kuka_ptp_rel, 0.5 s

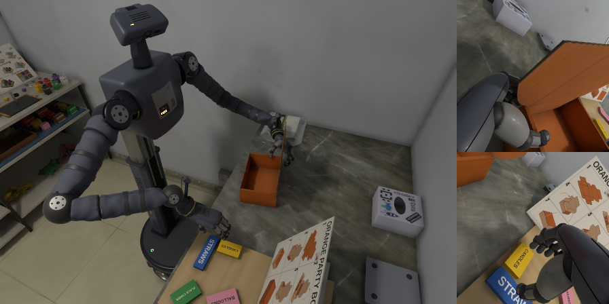R joints 29 72 -52 121 35 -45 38, 479 -288 1006, 13 -4 -99, 93 35 11, 61, tips 15 8 124, 21 85 125, 4 85 125, -13 86 121, -27 88 109. L joints 16 35 -20 76 112 -47 4, 562 187 985, -5 -97 -25, -99 2 14, 59, tips 16 -10 124, 21 -83 125, 4 -84 126, -13 -84 121, -28 -86 109. Torso joints 846. Base. Camera 794 -743 1875, -35 66 -67, 89 45 -3

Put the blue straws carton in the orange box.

R: PTP_REL {A1 -3.00, A2 1.82, A3 -1.43, A4 -4.57, A5 -2.20, A6 -1.38, A7 15.18}
R: GRIP(61.6)
L: PTP_REL {A1 0.03, A2 0.04, A3 -0.02, A4 0.06, A5 -0.03, A6 0.02, A7 0.11}
L: GRIP(44.0)
